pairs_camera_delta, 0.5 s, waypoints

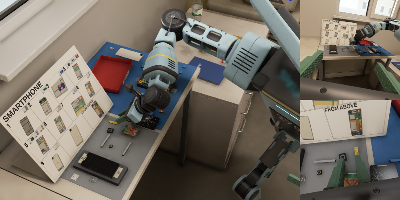R -113 68 1372, -67 37 65, 29 -68 68, 22. L 345 241 929, -77 -40 50, 64 -48 60, 110. Base. Camera 1081, -1 -71 -71

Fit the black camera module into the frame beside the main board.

R: position x=-29 y=+66 z=-53 rotation rx=+0.2 ry=-2.2 rz=-1.5 | L: position x=+0 y=+0 z=+0 | base forward=+0 left=+0 turn_left=+0.0
